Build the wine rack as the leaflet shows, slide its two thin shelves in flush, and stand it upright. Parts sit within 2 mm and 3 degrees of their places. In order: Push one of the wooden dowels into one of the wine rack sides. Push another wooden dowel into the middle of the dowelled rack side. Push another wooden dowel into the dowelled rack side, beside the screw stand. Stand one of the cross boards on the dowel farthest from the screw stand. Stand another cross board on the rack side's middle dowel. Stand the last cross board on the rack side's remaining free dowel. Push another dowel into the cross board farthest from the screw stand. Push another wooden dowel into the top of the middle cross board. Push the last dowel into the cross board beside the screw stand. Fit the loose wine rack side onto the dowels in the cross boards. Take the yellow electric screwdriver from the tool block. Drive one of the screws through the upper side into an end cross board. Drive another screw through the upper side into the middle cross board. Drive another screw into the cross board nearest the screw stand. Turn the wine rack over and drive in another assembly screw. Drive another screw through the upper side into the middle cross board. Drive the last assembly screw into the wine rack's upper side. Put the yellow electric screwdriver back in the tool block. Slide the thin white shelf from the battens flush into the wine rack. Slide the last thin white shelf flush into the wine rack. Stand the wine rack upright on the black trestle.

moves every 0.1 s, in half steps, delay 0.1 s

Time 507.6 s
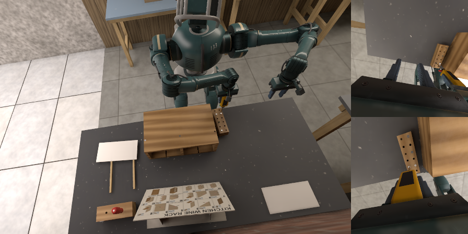C561 R545727400500600500401500486042e475657377 L603699385500600500401500489044e642658448

hold
R498510501
hold
hold
hold
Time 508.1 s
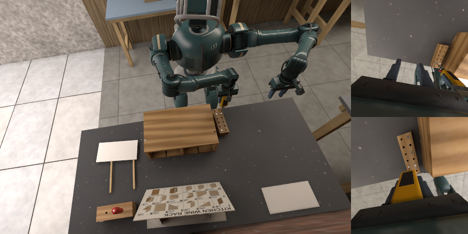C561 R545727400500600499401500486042e475657377 L603700385500600500401500489044e642658448

hold
hold
hold
R502508499
R503506497
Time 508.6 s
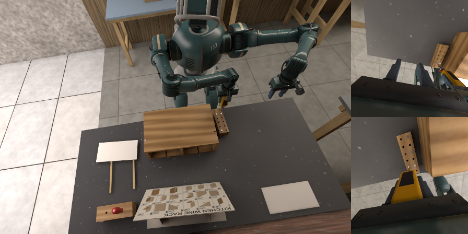C561 R545727400500600499401499486042e475657377 L603700385500600500401500489044e642658448

R503506500
R503506503
R501506504
hold
R497506503
